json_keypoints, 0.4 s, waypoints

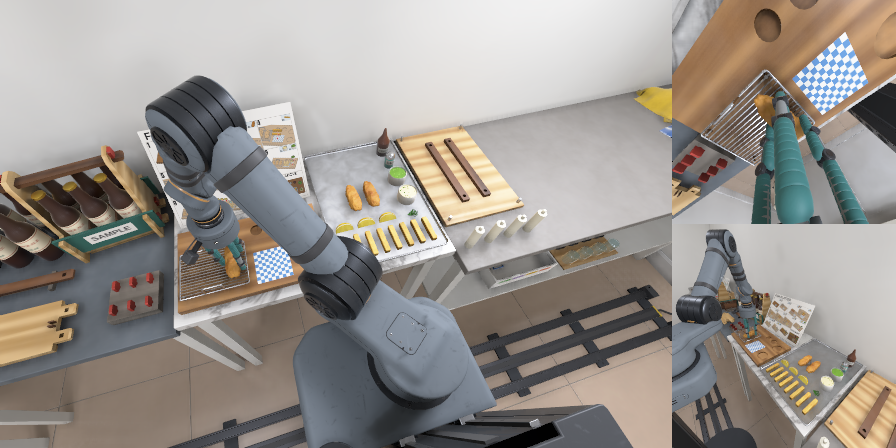R 440 315 67, 0 1 -100, 3 -100 -1, 50. Base. Camera 8 150 803, 53 -15 -84, -27 -96 0
{"arm": {"points": [440.2, 313.7, 186.8, 439.2, 349.3, 67.0, 441.1, 279.7, 66.5]}, "base": [0.0, 0.0, 0.000]}

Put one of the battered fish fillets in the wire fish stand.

{"arm": {"points": [440.1, 313.4, 177.4, 440.0, 345.6, 57.4, 439.5, 280.8, 57.5]}}
